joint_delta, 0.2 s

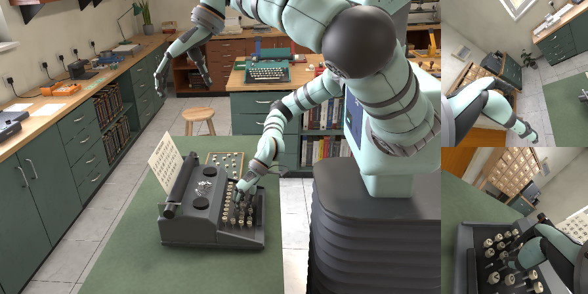R joints 47 35 -71 117 34 -69 73, 387 22 83, 14 13 -98, 73 66 20, 10, tips 13 24 105, 13 55 105, 6 38 61. L joints 138 72 -99 97 134 -115 115, 469 240 544, 0 0 -100, -87 -50 0, 81, tips 13 10 103, 18 -89 104, 3 -90 105. Torso joints 320. Base. Camera 306 888 746, 14 -88 -46, -99 -12 -7

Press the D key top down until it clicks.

R531506495504583455504499t500500500i500500500m500500500 L500500500501499501500500 B500500500
